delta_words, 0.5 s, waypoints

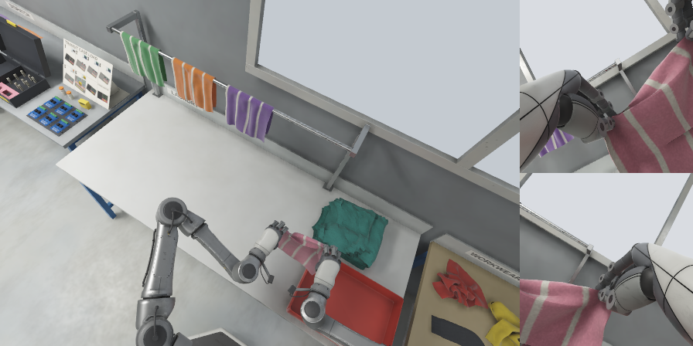R 358 1011 312, 31 61 73, 31 -79 53, 0, tips 19 52 131, 27 62 136, 5 59 134, -11 55 131. L 204 1064 404, 48 64 60, -32 76 -56, 0, tips 19 -50 131, 26 -63 137, 6 -61 136, -12 -54 131. Base. Camera 1461, 9 84 53, 99 -11 0

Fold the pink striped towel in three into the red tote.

R right 1 near 1 tipaway 0t503530481i493474487m500491495r500501500 L right 1 near 1 cw 1t504469481i494528487m499513493r500499500 B489348499
